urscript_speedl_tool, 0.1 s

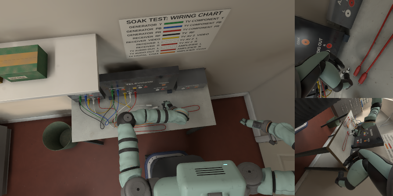R 560 1094 181, 7 91 40, -98 0 19, 8, tips 15 24 90, 15 54 92, 5 36 62. L 102 1172 264, -40 91 -13, 15 -7 -99, 9, tips 15 -24 90, 15 -54 92, 5 -37 62. Base. Camera 1218, 0 96 28, 100 0 0

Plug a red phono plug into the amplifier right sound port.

speedl(in_tool([0.000, 0.000, 0.000, 0.00, 0.00, 0.00]), a=5) # right
rq_move(229) # right
set_thumb([0.000, 0.000, 0.000]) # right
set_index([0.000, 0.000, 0.000]) # right
set_middle([0.000, 0.000, 0.000]) # right
speedl(in_tool([0.019, -0.006, 0.055, 0.00, 0.00, 0.00]), a=5) # left
rq_move(227) # left
set_thumb([0.000, 0.000, 0.000]) # left
set_index([0.000, 0.000, 0.000]) # left
set_middle([0.000, 0.000, 0.000]) # left
set_base([0.000, 0.000, 0.00])
